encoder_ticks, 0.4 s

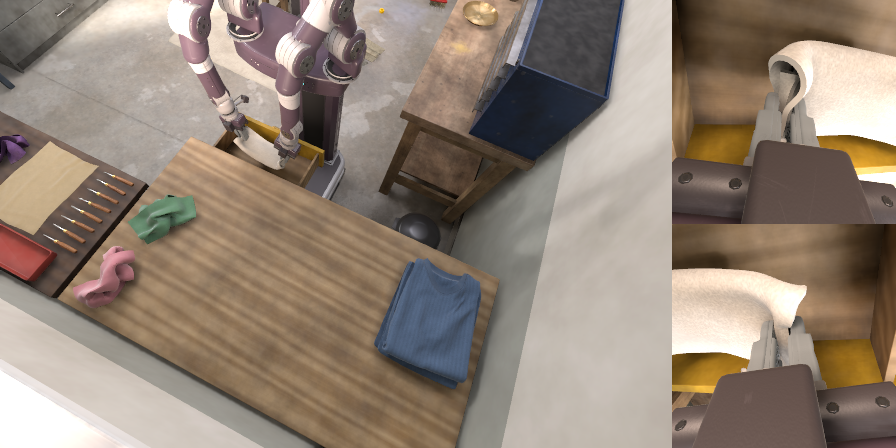R joints 1 30 78 79 117 13 -118, 272 -147 784, -3 20 -98, 0 -98 -20, 13. L joints -20 24 90 65 105 12 -85, 282 59 782, 0 -21 -98, -1 -98 21, 11. Torso joints 798. Base. Camera 876 496 1884, -36 -10 -93, -43 90 7
2056,2389,2940,2950,3374,2195,706,13,1817,2320,3073,2784,3238,2183,1083,11,798,0,0,2048

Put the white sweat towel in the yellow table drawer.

2036,2479,2964,2847,3509,2189,592,8,1795,2453,3034,2718,3413,2171,930,7,796,0,0,2048
